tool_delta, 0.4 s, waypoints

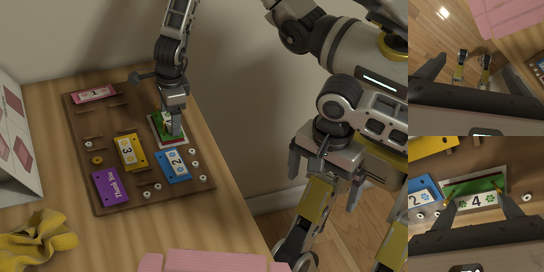R -68 1116 1254, -1 100 0, -31 0 95, 79. L 221 891 821, 0 100 0, -77 0 63, 110. Base. Camera 1159, 1 68 73, 100 -1 0

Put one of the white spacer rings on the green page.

R500500502500500500510 L500500500 B500500500
